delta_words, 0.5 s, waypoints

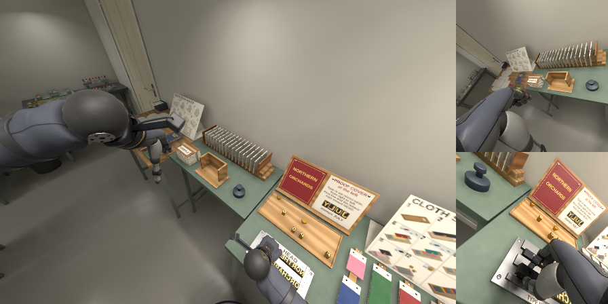R 142 713 210, 0 100 0, 69 0 72, 6, tips 15 32 124, 16 61 126, 7 45 63, -10 42 56, -22 41 51. L -182 298 307, 0 100 0, 10 0 -100, 96, tips 15 12 123, 21 -106 124, 4 -106 125, -13 -107 122, -28 -104 102. Base. Camera 1617, 0 65 76, 100 0 0

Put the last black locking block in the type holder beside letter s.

R right 1 down 8 close 6t503513496i502486495m500500500r500500500l501500500 L right 0
